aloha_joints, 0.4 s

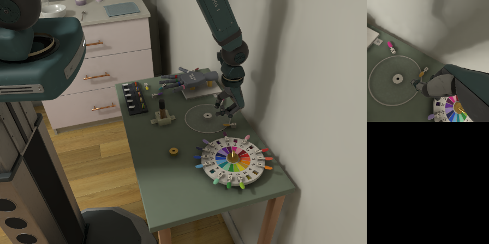R joints -12 65 89 26 15, 529 127 881, -60 3 -80, 80 -4 -60, 0, tips 55 46 116, 20 47 122, 5 34 82. Torso joints 824. Base. Camera 393 -664 1517, 2 77 -64, 100 -4 -2
[-0.215, 1.134, 1.549, 0.458, 0.264, 0.00, 0.055, 0.046, 0.116, 0.020, 0.047, 0.122, 0.005, 0.034, 0.082, 0.824, 0.000, 0.000, 0.000]

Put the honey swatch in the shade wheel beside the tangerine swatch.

[-0.189, 1.272, 1.286, 0.584, 0.462, 0.00, 0.055, 0.045, 0.117, 0.021, 0.047, 0.122, 0.005, 0.034, 0.082, 0.824, 0.000, 0.000, 0.000]
